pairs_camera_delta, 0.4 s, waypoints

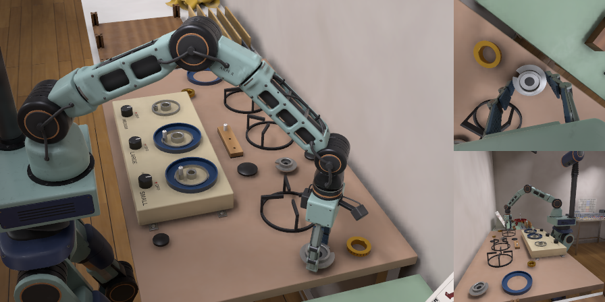R 214 233 1273, -1 81 59, -40 54 -74, 80. Base. Camera 966, 0 -81 -59

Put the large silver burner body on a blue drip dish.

position x=-25 y=-74 z=-17 rotation rx=+0.0 ry=-14.1 rz=-10.5 grip=-10 | base forward=-1 left=+0 turn_left=+0.0
